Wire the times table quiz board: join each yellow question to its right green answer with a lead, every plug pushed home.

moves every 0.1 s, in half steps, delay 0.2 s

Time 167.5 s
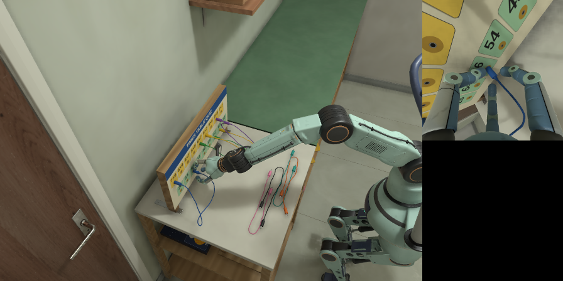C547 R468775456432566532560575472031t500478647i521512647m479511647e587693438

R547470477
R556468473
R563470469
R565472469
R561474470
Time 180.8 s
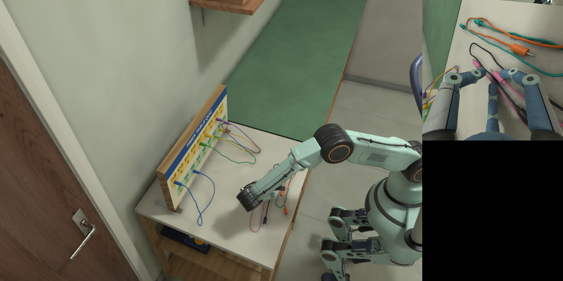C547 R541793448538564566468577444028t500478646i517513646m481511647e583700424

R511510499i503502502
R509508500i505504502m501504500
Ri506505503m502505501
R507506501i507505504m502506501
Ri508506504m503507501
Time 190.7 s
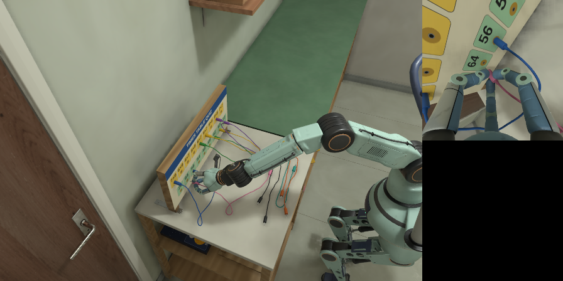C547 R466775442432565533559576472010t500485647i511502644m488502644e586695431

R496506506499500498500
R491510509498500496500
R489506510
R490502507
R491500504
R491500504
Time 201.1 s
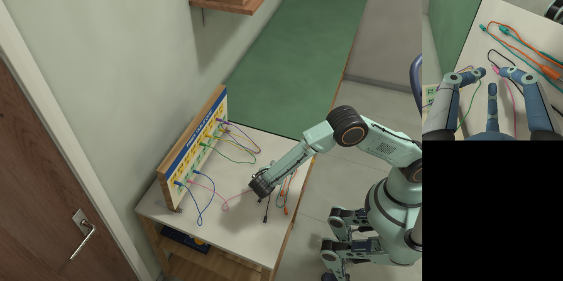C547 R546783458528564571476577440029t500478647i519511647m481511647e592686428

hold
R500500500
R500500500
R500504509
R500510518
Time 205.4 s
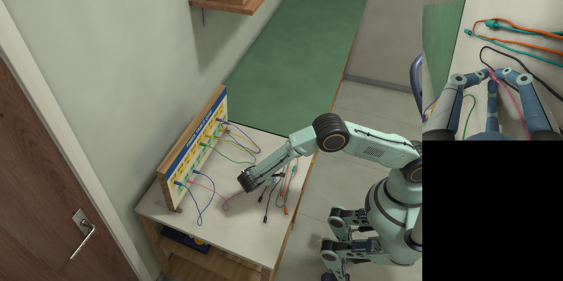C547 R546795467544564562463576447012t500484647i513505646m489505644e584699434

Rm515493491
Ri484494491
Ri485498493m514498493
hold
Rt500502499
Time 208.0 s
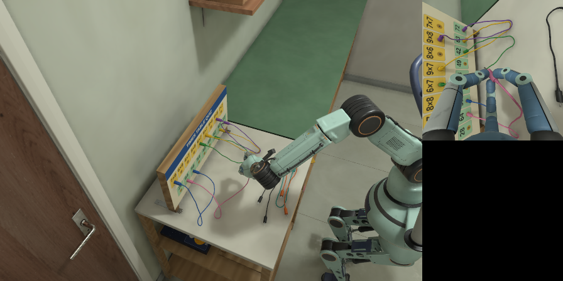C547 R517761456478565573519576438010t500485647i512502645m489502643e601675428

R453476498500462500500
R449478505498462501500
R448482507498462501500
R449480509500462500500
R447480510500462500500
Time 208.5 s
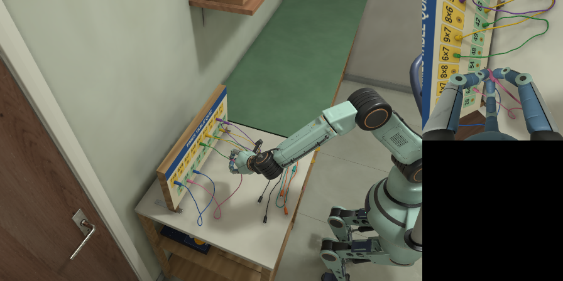C547 R503755454454565560540576449010t500485647i512502645m489502643e605670431

R447480510498462501500
R445482511498460501500
R442484513498462501500
R438498519500474500500
R437510526501484502500
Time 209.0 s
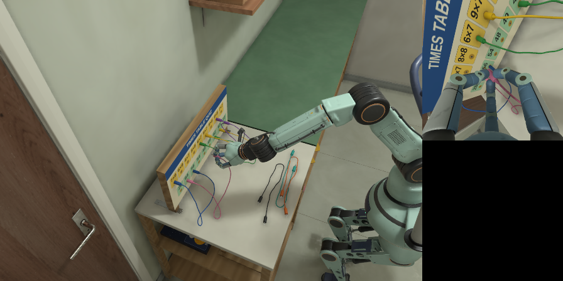C547 R488750456436566540556576466010t500485647i512502645m489502643e606670436

R449516523
R468512516498498501500
R486506507
hold
hold
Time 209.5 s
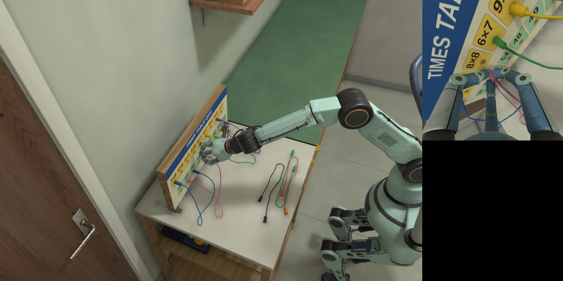C547 R475752460432566533559575472010t500485647i512502645m489502643e598678440

R500500500
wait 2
R495504504498504496500
R492508506497506493500
R490508507497504495500
R489502505
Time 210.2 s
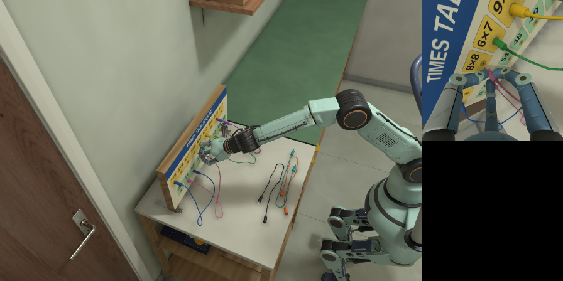C547 R474752461434567533560574470010t500485647i512502645m489502643e597679440

hold
hold
hold
R498500501
R496500502
R496500502
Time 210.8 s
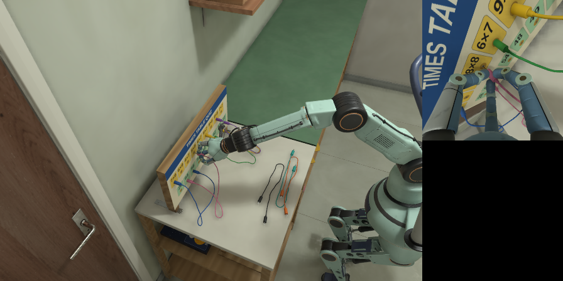C547 R473753462435568533561573469010t500485647i512502645m489502643e595681440

R496500502
R496500502
R496500502
R496500502
R496500502
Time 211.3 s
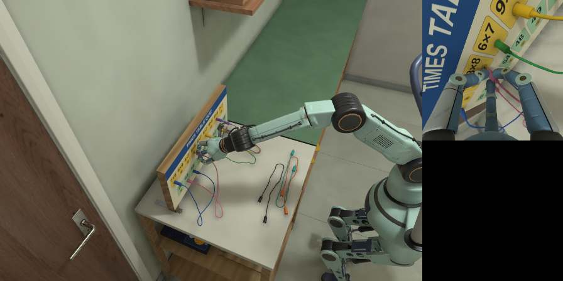C547 R472753462435568533561573469010t500485647i512502645m489502643e594682440

R496500502
R496500502
R496500502
hold
hold
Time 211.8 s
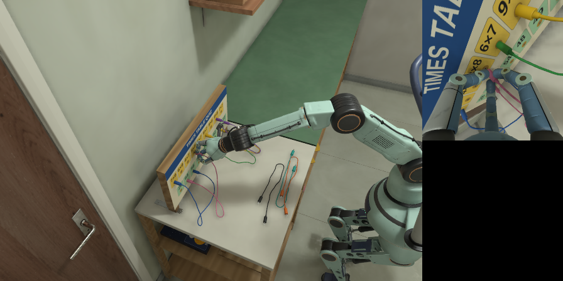C547 R471753463435568533561573469010t500485646i512502645m489502643e594683440

hold
R493500503
R489500505
hold
hold
R496500502
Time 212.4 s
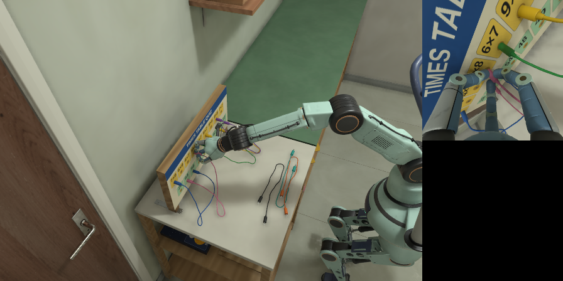C547 R470753463435568533561573469010t500485646i512503645m489502643e593684440

hold
Rt500495500i504503500m497503499
Rt500492500i507504499m493504499
Ri508504499m492504499
Rt500498500i508504499m492504498
R500498500t500500501i503501500m494503500
Rt500501502i499500501m497502501
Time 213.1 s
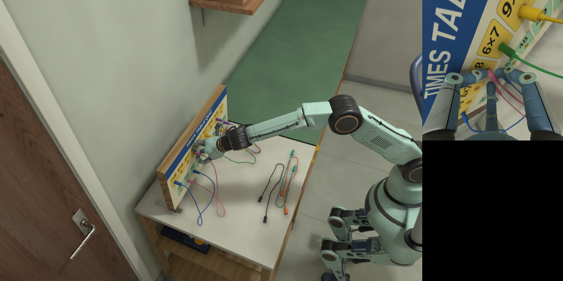C547 R469753463435568533561573469021t500480645i517506644m484506642e593685441

Rt500502502m500500501
Rt500502502i498499501
hold
Rt500499499
Rt500497498
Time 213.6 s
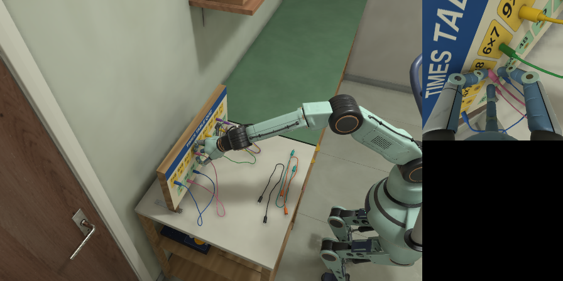C547 R469753463435568533561573469024t500483648i519507645m479508642e593684441

Rm500500501
Ri499501500m502501502
R502500499
R509500496502502504500t500500501
R515500490503502505500i499501501m501500501
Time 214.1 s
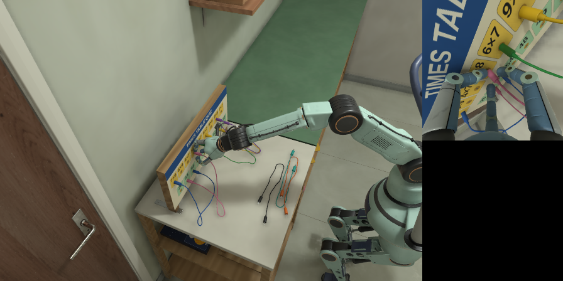C547 R469753463435568533561573469024t500481646i519507645m480508643e593684441

R512500492502500504500i499501501m501500501
Ri499502501m502501502
hold
hold
R502500499i492496501m508496501
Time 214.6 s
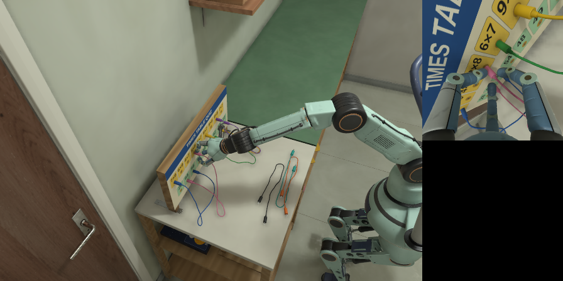C547 R471753462433566535558575469023t500481647i517509646m482509645e595682440

Ri488493496m512493496
R500500500i487493495m513493495
Ri487493493m512493494
Ri485493491m514492492
Ri484493490m514493491
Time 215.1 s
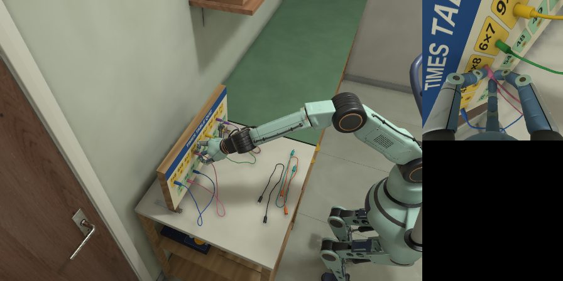C547 R472753462433566535558575469011t500481647i510505645m491505645e595682440

Ri485495490
Rm514495492
Ri485496491
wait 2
R491496504
R484494508
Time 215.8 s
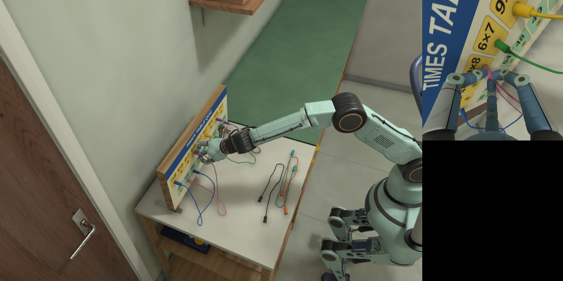C547 R472753462434566535559575469008t500481647i509502644m492502644e595682440

R478494510
R475498512
R471500514
R469498515
Ri488491493m510491494
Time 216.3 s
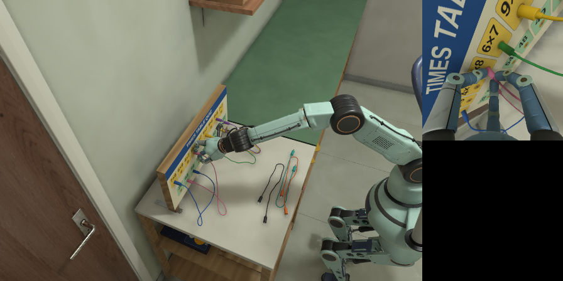C547 R470753463434567535559574469013t500481647i510508645m493508644e593684440

hold
hold
hold
R492506506t500496500i505499501m492498501
R504506500t500495500i509500501m485501502
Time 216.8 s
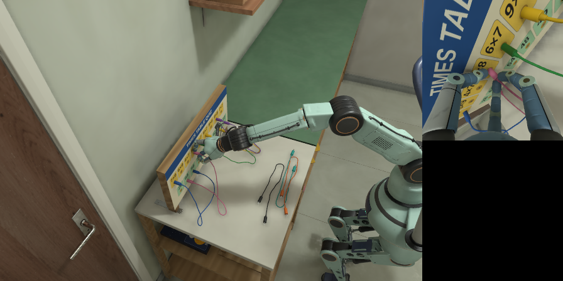C547 R469752463434567534559574469017t500482646i511513645m494513644e592685440

R504504498t500497500i511501502m484502502
Ri509499501m485499502
R504500498i502499501m497498501
R507500497i499499500m502498500
R518488491
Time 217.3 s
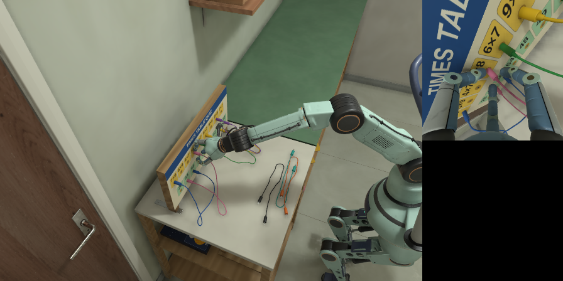C547 R470752463433566535558575469032t500478646i521512647m477512647e593683440

R532474483
R554466474502496499500
R566470470504488498500m501500500
R562488477507478497500
R549512487511468495500
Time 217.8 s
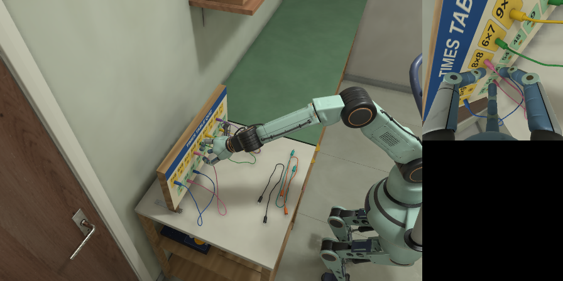C547 R479747458432566534559575471029t500478647i520511647m480511647e600676439

R543526493511464495500
R544528494509462496500
R546528493507462497500
R546528493507462497500
R546532493506462495500
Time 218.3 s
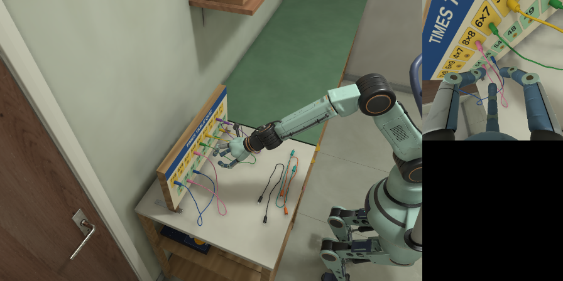C547 R492751455427565518566575498029t500478647i520511647m481511647e611666441

R548534493505462496500
R548532493501462497500
R548530493501462497500
R548530493501460497500
R548532493498460496500
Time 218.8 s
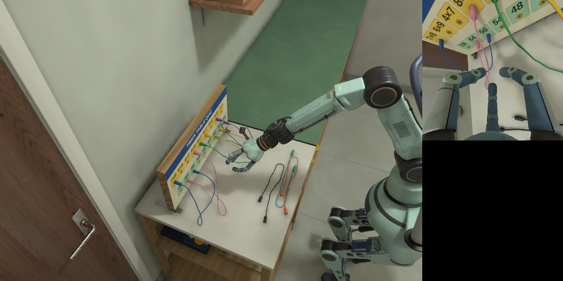C547 R504758452426567494564573525029t500478647i520511647m481511647e617662446

R547532495496462495500
R547532495496462495500
R546530493494462496500
R546530493491460495500
R544530494491462495500
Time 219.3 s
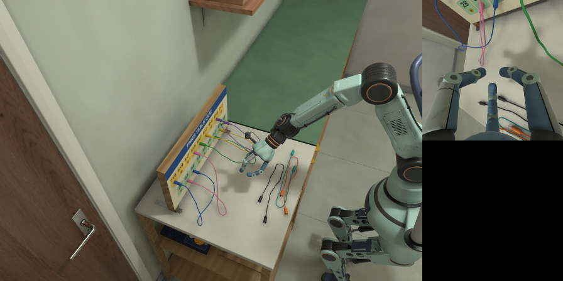C547 R517767450435569467553572546029t500478647i520511647m481511647e618663451

R542530495491462495500
R541528493489462496500
R537530493489464496500
R529538491489470496500
R521544488492476497500
